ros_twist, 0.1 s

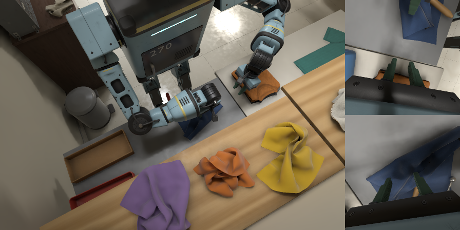R 297 58 45, -3 0 -100, 2 -100 -1, 55. L 293 242 108, 0 -25 -97, -100 -1 0, 30. Base. Camera 610 -234 1045, -35 13 -93, 47 88 -6

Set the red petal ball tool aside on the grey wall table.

right_twist: {linear: {x: -0.075, y: -0.062, z: 0.126}, angular: {x: 0.03, y: 0.43, z: 0.15}}
right_gripper: {position: 0.050}
left_twist: {linear: {x: 0.000, y: 0.000, z: 0.000}, angular: {x: 0.00, y: 0.00, z: 0.00}}
left_gripper: {position: 0.030}
cmd_vel: {linear: {x: 0.000, y: 0.000}, angular: {z: 0.00}}
